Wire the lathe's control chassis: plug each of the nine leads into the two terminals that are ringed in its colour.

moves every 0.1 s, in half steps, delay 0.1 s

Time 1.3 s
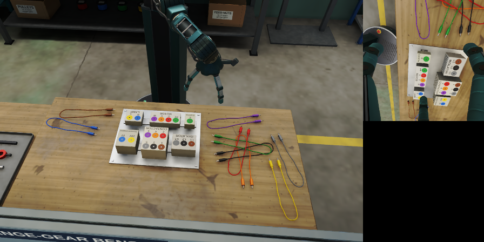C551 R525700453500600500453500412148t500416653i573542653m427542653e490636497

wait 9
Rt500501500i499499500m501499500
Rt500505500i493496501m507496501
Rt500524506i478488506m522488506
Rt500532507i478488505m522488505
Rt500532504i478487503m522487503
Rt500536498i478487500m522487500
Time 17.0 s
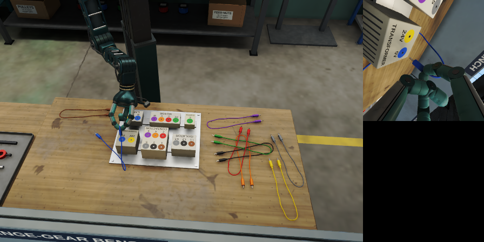C551 R440726423486542410493409459015t500529604i508504648m492505648e412696523

hold
hold
R500500500
hold
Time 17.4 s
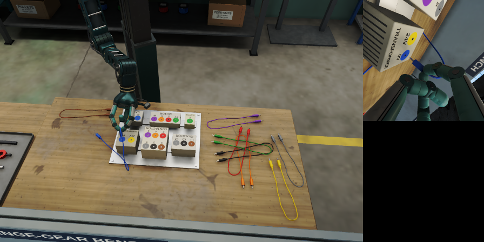C551 R440727423487542410493409459015t500529604i508504648m492505648e412697523

hold
hold
hold
hold
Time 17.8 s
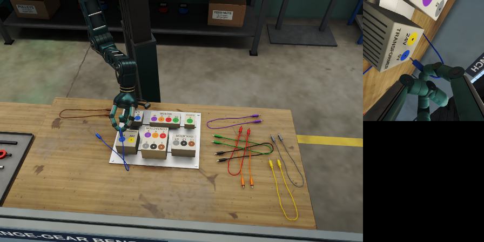C551 R440728423487542410493409458015t500529604i508504648m492505648e412696523

hold
R498502496516500495500
R495504492529500490500
R497504492524500492500
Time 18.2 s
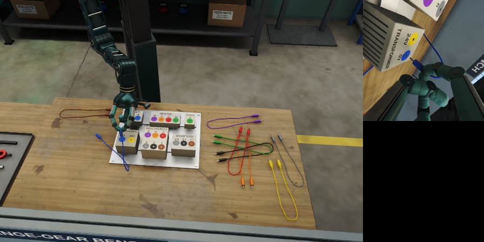C551 R439728423487546412492411455015t500529604i508504648m492505648e412696522

R500508496
R500512500502500500500
R500512502
R500510502
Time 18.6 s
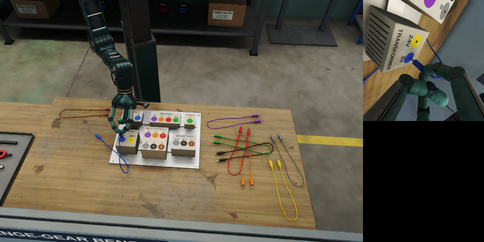C551 R439730422489555417489417446015t500529604i508504648m492505648e413695518

R500510500
hold
hold
hold
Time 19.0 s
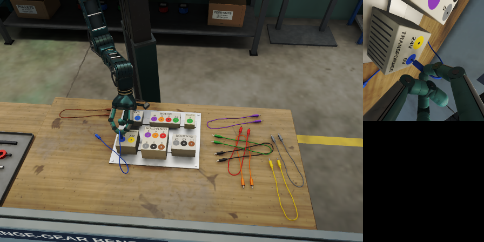C551 R439731422489555417489416446015t500529604i508504648m492505648e413695518

hold
hold
hold
R500512500
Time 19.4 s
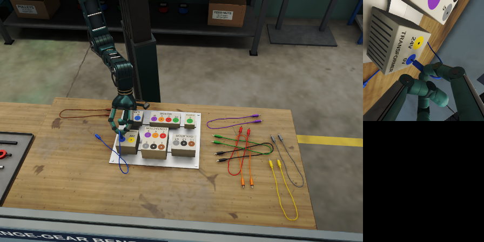C551 R439731422489555417489416446015t500529604i508504648m492505648e413695518

R500518500
R498524500
R498526500
R498524504
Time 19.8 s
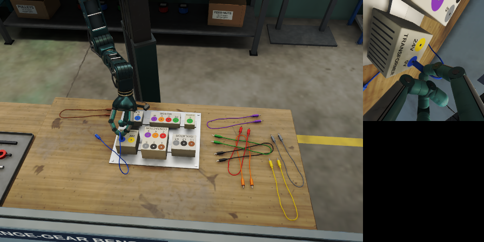C551 R439732422489554417489416447015t500529604i508504648m491505648e413695518

hold
hold
hold
Rt500500501
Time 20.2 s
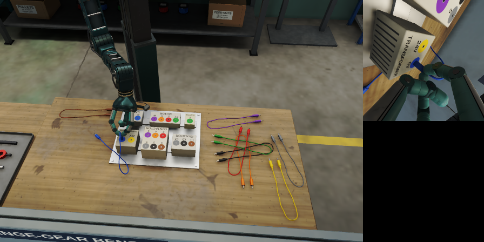C551 R439734422489554417489416447016t500529604i508505648m491505648e413695519

hold
Rt500500502
hold
R500508502
